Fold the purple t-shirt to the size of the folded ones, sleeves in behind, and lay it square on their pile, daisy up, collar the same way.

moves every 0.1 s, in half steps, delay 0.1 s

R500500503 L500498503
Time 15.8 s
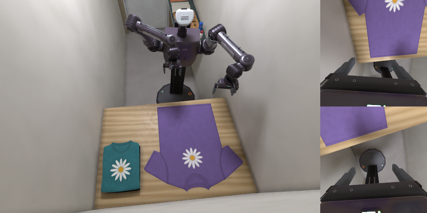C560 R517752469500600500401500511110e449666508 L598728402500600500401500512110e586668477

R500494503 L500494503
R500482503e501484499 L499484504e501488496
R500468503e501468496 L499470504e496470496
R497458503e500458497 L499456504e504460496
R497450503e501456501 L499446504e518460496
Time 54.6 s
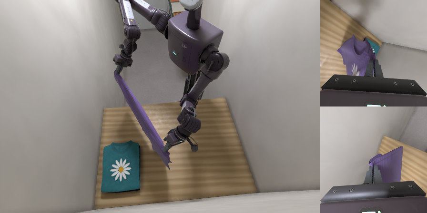C560 R419703430447578467566563541003e441630524 L499703303446577466434437459003e541725384

R445456498494490508500 L487458524496490507500
R451460498496492507500 L487462521496490507500
R458466497496492507500e497528517 L490466518497492506500
R465470495497492506500e496526513 L493470515497494506500
R468474495499494504500 L493474515497494506500
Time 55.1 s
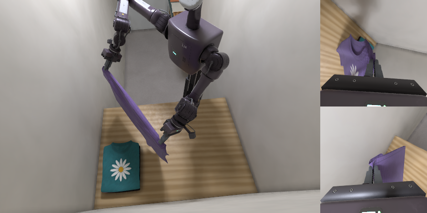C560 R404693429445573459558569544003e441637532 L495693309446573459442432456003e543725382

R473478498497496503500 L494480514497496503500
R480482500497496503500 L497484511497496503500
R487484498497496503500 L500486508
R493488498 L500490506
R497494500 L501494501
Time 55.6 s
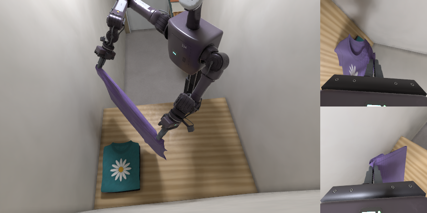C560 R397689429446571455555571545003e442639534 L493688313445571455445429455003e545725380

L503498500
hold
hold
L504498501499498501500
hold
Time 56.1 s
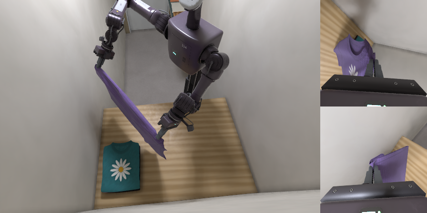C560 R397688428446571455555571545003e442639534 L492688313445571455445429455003e545725380

R506496500
R507496499
hold
hold
hold
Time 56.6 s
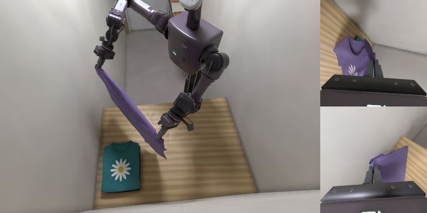C560 R397688428446571455555571545003e442638533 L492688313445570454446429455003e545725380

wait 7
B500499502
B499497509
B497494518
B495491528
B493488537
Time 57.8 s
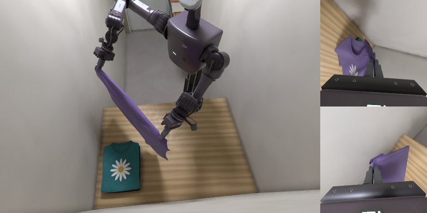C560 R399688422448571452553571548003e438638530 L500688312448570452448429453003e549725382

B492485545
B491483552
B490481559
B490479565
B489477570
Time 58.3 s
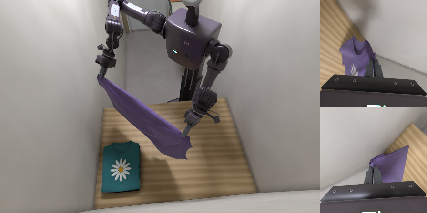C560 R408688402459571442541571557003e424638516 L530688316459570442459429443003e564725394

B488475574
B488474577
B488474579
B488474580
B487474579
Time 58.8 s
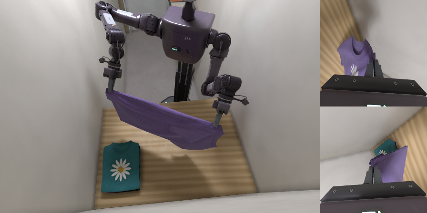C560 R428688378478571433523571567003e410638490 L570688331478570432478429433003e579725416

B488475576
B488476573
B489477570
B489478566
B491480559
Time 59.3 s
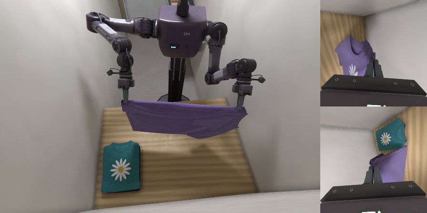C560 R453688361497571429503571571003e404638464 L603688355498570429497429430003e587725439

B492483551
B493486544
B494489536
B495491527
B497494518
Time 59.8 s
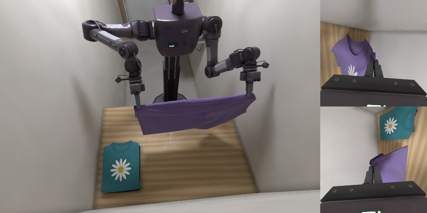C560 R469688354509571430492571570003e404638448 L617688372509570429508429430003e589725453

B498498509
hold
hold
hold
hold
